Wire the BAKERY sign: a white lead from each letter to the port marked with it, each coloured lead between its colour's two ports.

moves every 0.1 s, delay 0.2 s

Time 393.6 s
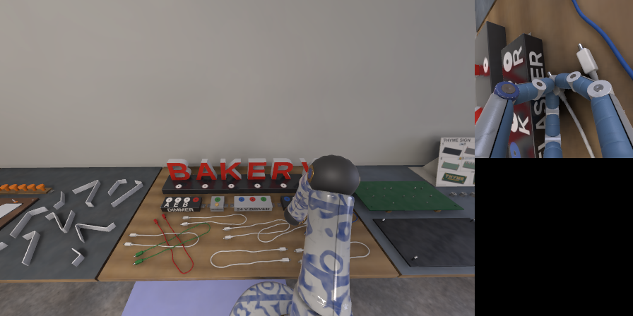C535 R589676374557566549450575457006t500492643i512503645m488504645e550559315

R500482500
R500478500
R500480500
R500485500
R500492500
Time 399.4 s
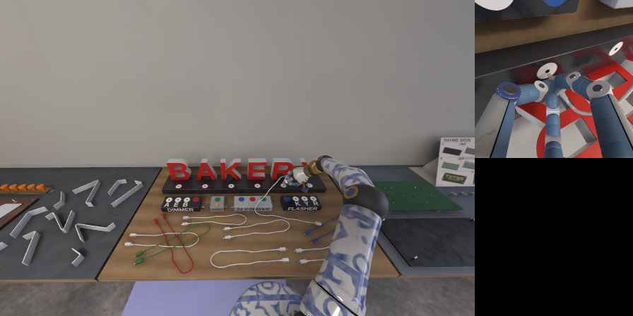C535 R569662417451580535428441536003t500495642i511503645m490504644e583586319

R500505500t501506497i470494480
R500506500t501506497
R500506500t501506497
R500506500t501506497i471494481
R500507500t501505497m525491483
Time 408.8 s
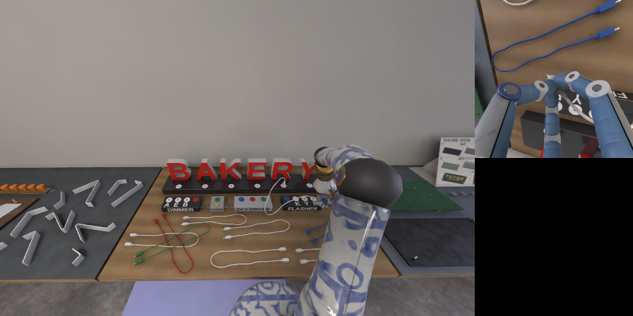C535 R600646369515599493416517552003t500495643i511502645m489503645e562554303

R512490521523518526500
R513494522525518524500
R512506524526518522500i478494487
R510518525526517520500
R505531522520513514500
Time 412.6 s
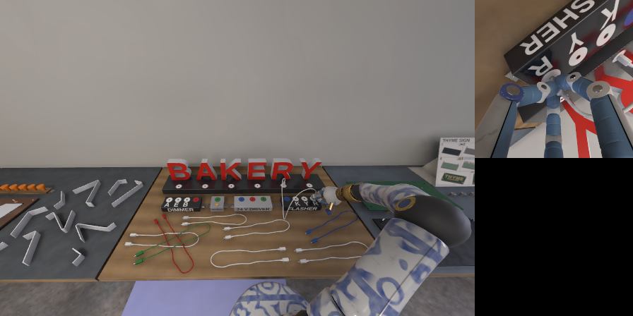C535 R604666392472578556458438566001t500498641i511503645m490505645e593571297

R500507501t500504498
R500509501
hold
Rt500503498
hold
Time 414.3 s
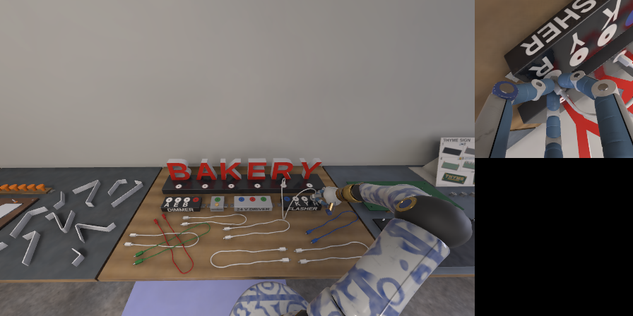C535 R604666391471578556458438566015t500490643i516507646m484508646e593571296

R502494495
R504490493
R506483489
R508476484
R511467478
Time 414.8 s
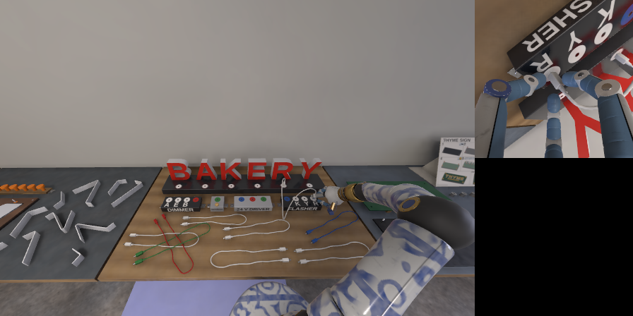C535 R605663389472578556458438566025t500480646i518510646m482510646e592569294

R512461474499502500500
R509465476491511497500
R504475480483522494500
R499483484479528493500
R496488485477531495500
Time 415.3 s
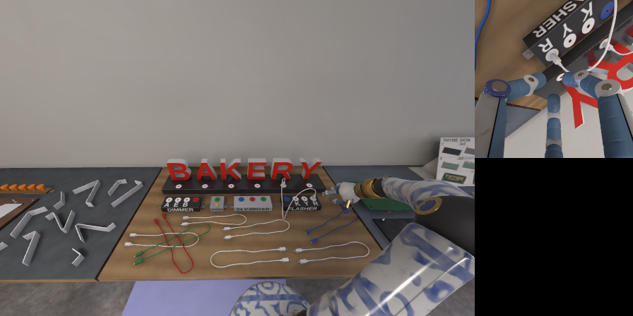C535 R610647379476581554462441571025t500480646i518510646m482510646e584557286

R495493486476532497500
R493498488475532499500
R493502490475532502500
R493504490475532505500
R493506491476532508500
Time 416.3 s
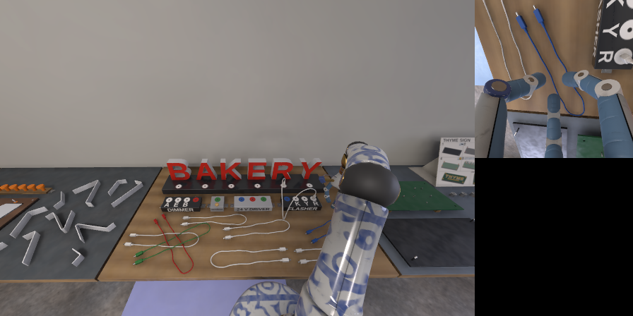C535 R605643363488597481558522579025t500480646i518510646m482510646e567562310

R495519491487531521500
R494524491489529521500
R493534492494521516500
R492541494497512510500
R493536497499505504500
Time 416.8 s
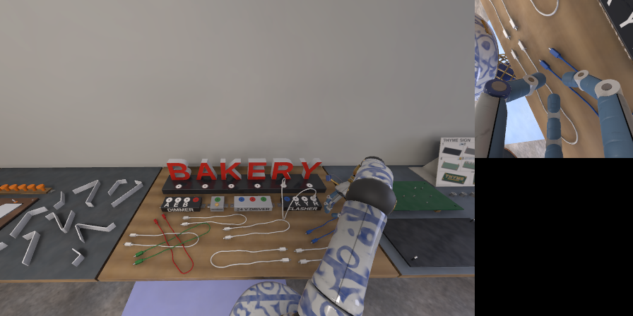C535 R600652358440577478573564525025t500480646i518510646m482510646e583581316

R497525498
R498512499
hold
hold
hold
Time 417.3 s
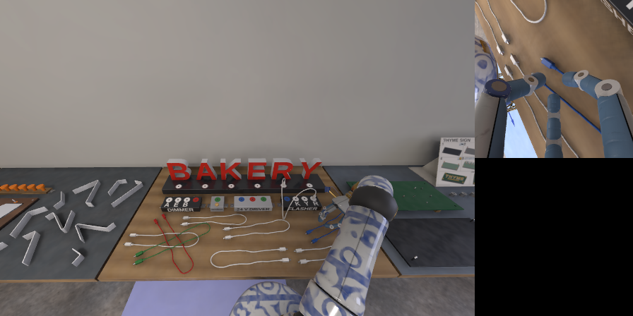C535 R597665357434573481570568519025t500480646i518510646m482510646e586585317

R495504498
R489508496
R480511493
R475514491
R475516492
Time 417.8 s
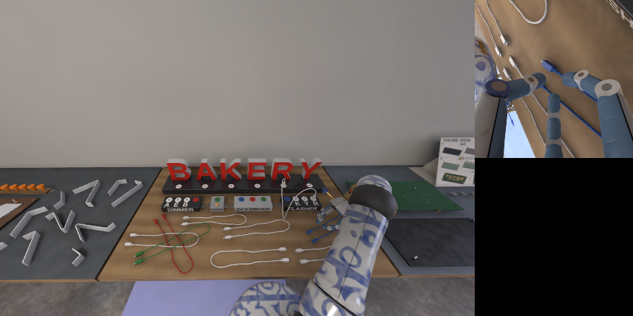C535 R594667356434573481571568520025t500480646i518510646m482510646e584584317

R480516494
R488513496
R493510497
R496507498
R498505500
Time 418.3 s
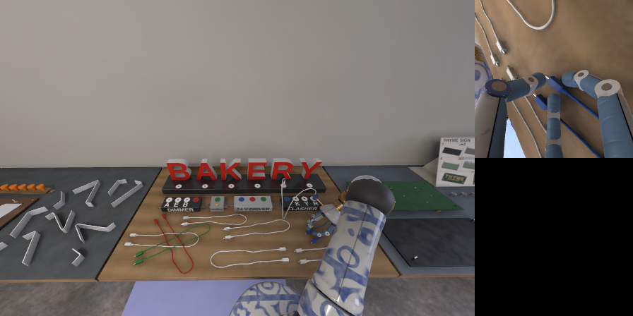C535 R584674352434573481571568520025t500480646i518510646m482510646e581579317

R499503500m500500501
hold
Ri500502501
Rm500502501
Rt500502500i498501501m502501501
Rt500504501i496499501m504499501
Rt500504500
R500503500t500505500i495499500m505499500
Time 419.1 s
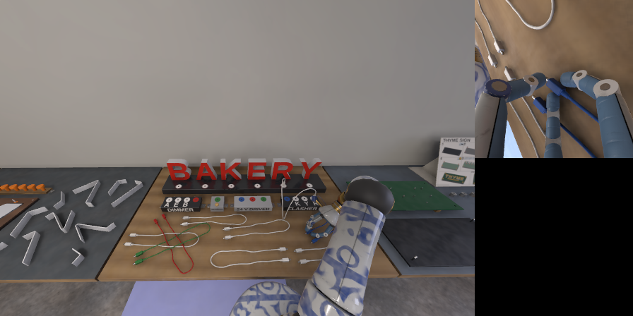C535 R583676352435573482571568520020t500481647i516508646m484508646e580579317

Rt500502499i498500499m503500499
Rt500505498i494498497m506498497
Rt500507497i490496495m510496495
Rt500506497
hold
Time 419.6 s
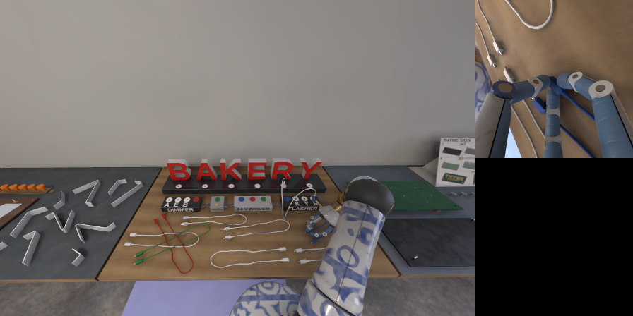C535 R583676352435573481571568520011t500487645i513506646m488505646e580579317

hold
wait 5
R500500500
R500497500
R500493500t500500501i491499496
R499488499m509499496
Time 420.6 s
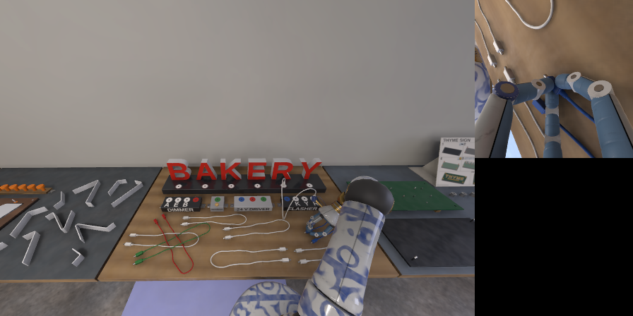C535 R583675352435573481571568520007t500491643i512504645m488504645e580579317

R499483499
R500478500
R500480500m510499496
R500485500
R500492500
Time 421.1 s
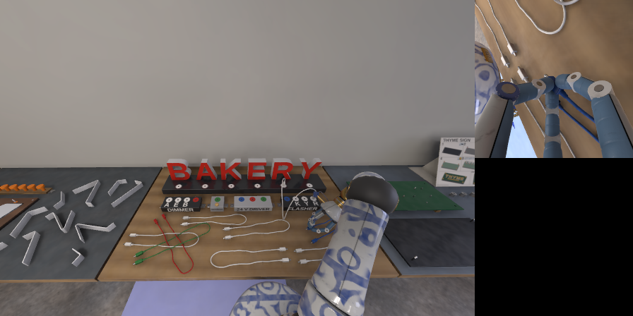C535 R583666352435574482571568520007t500491644i512504645m488504645e578574314

hold
hold
hold
R498494503501499497500t500504497i485496492m515495491
R495484507503498492500t500509495i480492488m521492487
R489472513506497483500
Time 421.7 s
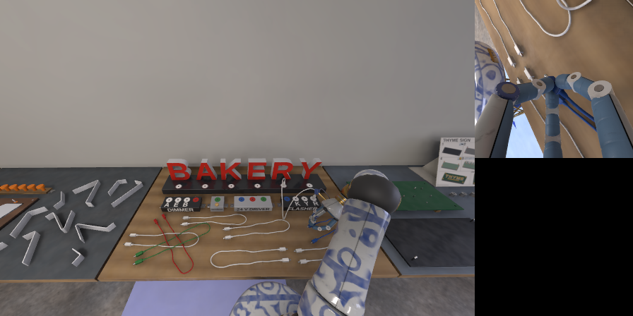C535 R583664352435573481571568520007t500491644i512504645m488504646e578573314

R484464519509495475500t500507496i480493487m521493487
R480463523512494469500t500505497i479493487
R478468526514494466500
R476476528515495465500
R475482530516495466500
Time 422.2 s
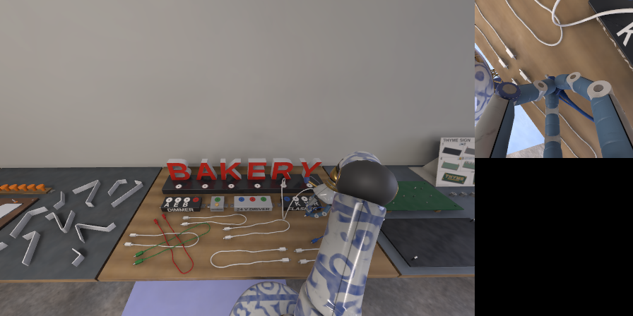C535 R577648361471595490589531534004t500494642i511503645m489503645e554552303

R474487532517494466500i479494487m521494487
R474492534518494466500
R473504538519495467500m522494487
R475517540518495470500e457512518
R486531532513496479500e463519527
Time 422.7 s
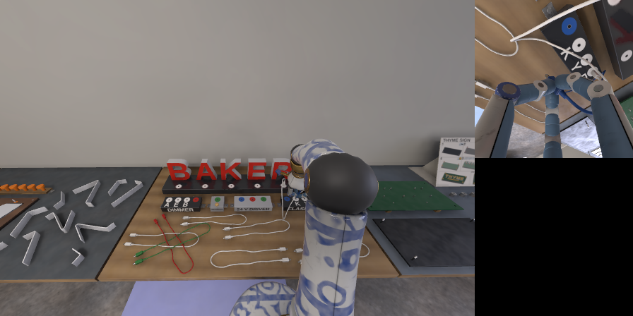C535 R567640377526595516586470542004t500494642i511504645m489503645e536545295

R499540521507498489500e472523530
R507538511503499495500i478494487e482520525
R508530506e490516519
R506520502t500508496i480491488m520491488e495510512
R504512501e498506506
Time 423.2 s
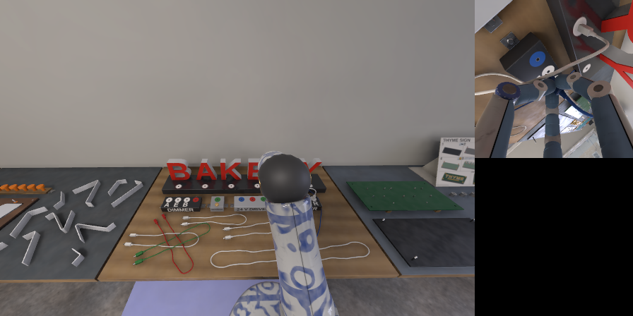C535 R562654391552578535569438537004t500494642i511504645m489503645e520553307

R502506500
Rt500508495m521492487
Rt500509495
hold
Rt500511494i477490485m523490485
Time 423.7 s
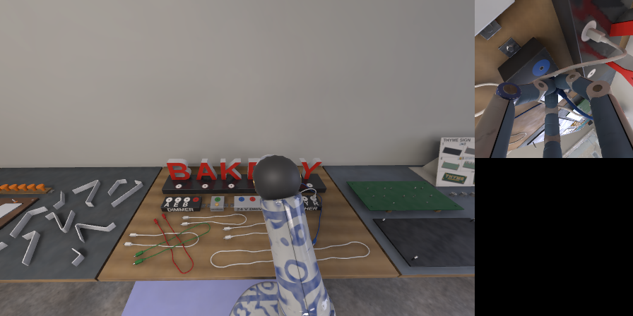C535 R564659392552578535568437537003t500494643i511503645m489503645e518556311

R501503500t500512493i475489483m525489483
R502505500500500501500
R502507501499500502500m526489482
R502508501499500503500t500512492
R502507501499500503500
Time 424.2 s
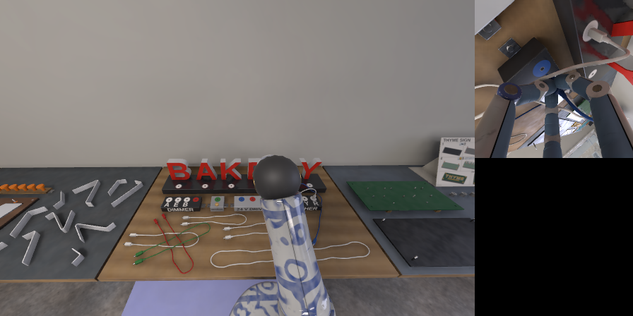C535 R564661392551579535569438538002t500495643i511503645m489502645e519557311

R501506500
R501504500
hold
hold
hold
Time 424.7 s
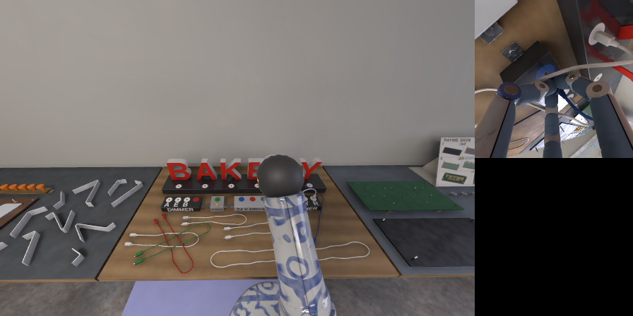C535 R565663392549580534571440538002t500496642i511503645m489502645e521557313

hold
R501502500
R501503500
R501505500
R500506500
R500506500
R500506500
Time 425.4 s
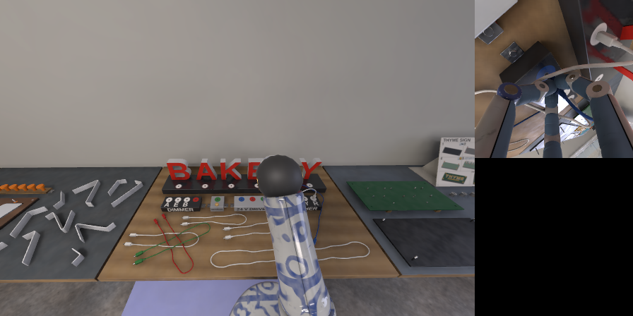C535 R565664392549580534571440538002t500496642i511503645m489503645e520558314

R500508500
R500509500
R500510500
R500510500
hold
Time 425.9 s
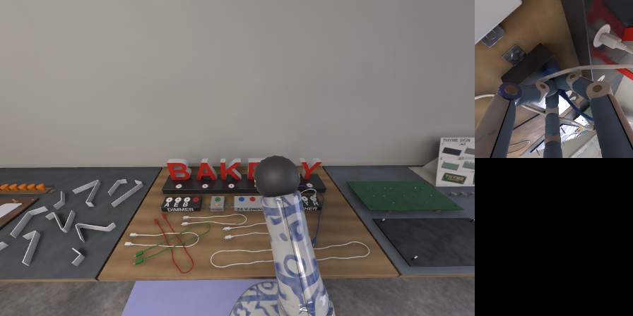C535 R565665393549580534571440538001t500497641i511503645m489503645e519559315

hold
hold
R501508502
R500508502
R499509502
R499510502
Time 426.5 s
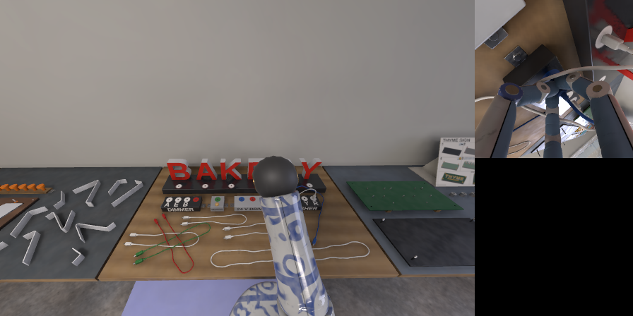C535 R565666393550580534570440538000t500498640i511503645m489504645e519560315

R500511502
R500511502t500507496
R501510502499500501500
hold
hold
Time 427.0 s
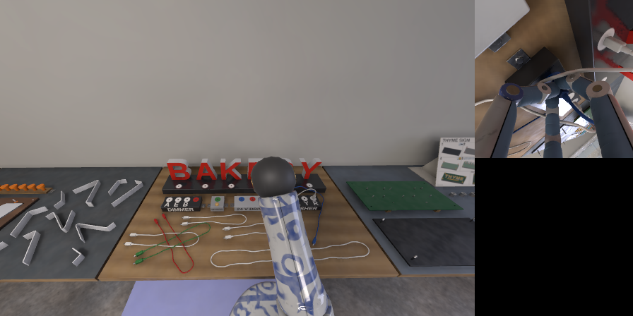C535 R564667393550580534570440538000t500500639i511503645m489504645e518560316

R501505501
R501502500500500500500t500501500i481493489m519492488
R501501500t500490505i494500497m506500497
R501500500499500501500t500483507i504506501m496505501
R503495501496500505500t500481507i505507501m495506501
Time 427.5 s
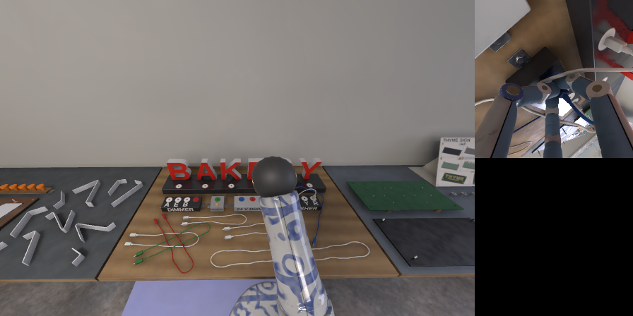C535 R564667392550580534570440538000t500500640i511502645m489503645e518560315

R504490502493500510500i505508501m495507501
R505490503491500512500t500495501i503504501
R505492503490499513500m499501500
R505494503490499513500t500501500i500499500
R505494503491500513500
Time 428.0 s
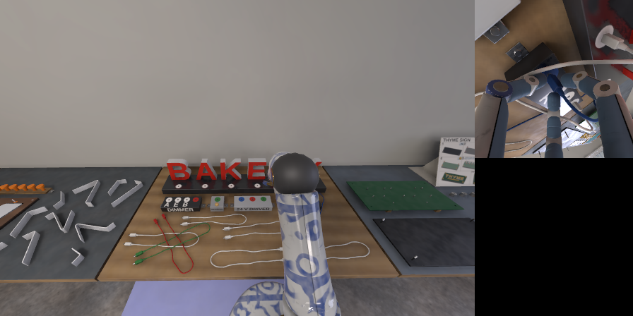C535 R565664393541587527576452543023t500481647i516510646m484510646e530557314

R504496503491500513500
R504497502491500512500
R503498501494500508500
hold
hold
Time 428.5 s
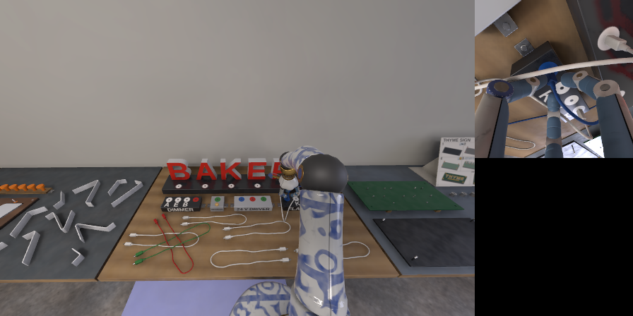C535 R567661393519597511584478549022t500482647i517509646m483510646e546560316

hold
R500502500t500503500i498499500m502499500
R500503500501499500500t500505500i496498500m504498500
Rt500505500
Rt500505500i496498500m504498500
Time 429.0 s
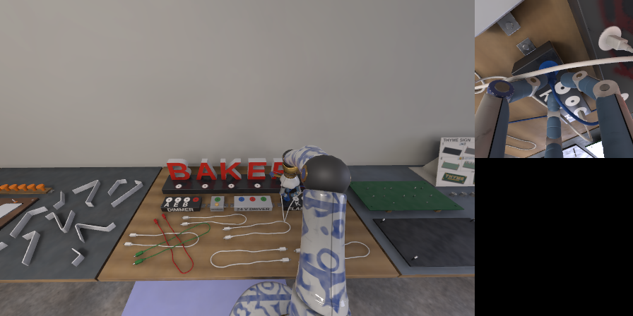C535 R567660394517598509585481549020t500483647i516509646m484509646e547560317

Rt500506500i496498500m504497500
Rt500506500i496498500m504497500
Rt500504500i496498500m504497500
Rt500499499i496497500m504498500
R499503500t500502499i499499499m501499499
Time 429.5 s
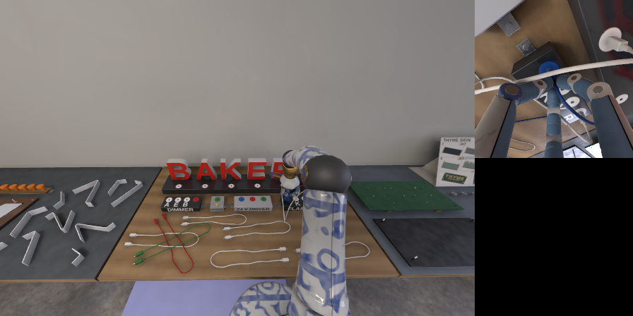C535 R567661394516598510584481550006t500491647i511506647m490506647e547560316

R498506501t500508497i493496496m507496496
R498508500t500510496i490494494m510495494
R499508500i491495495m509495495
R499510500t500505498i492495496m508495496
R499512500t500506497i491494495m509494495
R499513500t500504498i493494496m507494496
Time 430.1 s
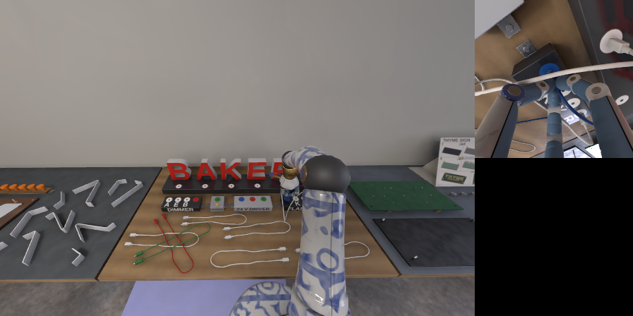C535 R566662394517598511584480550003t500494646i509507647m491507647e547561317

R499515499
R498514499
hold
hold
hold
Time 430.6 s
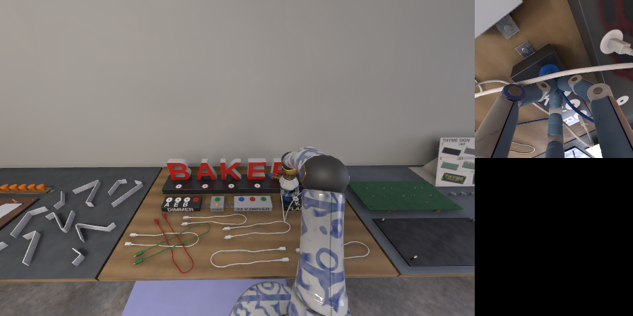C535 R566662394517598511584479550004t500496645i509508646m491509646e547561318

R499515499
R499516499
R499517499
R499518499
hold
hold
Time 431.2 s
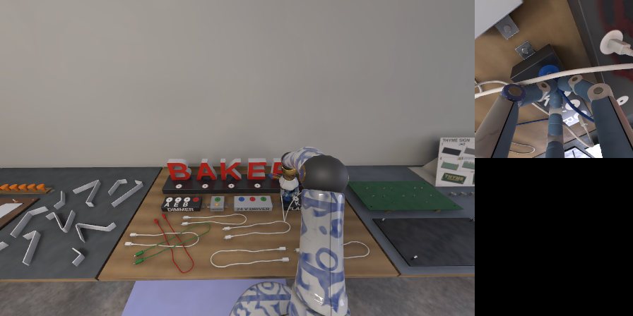C535 R566663395518598512584479550004t500496644i509509646m491509646e546561318

R499519499
R499520499
R499521499
R499521499
R499521499
hold
Rt500502499i490494495m511495495
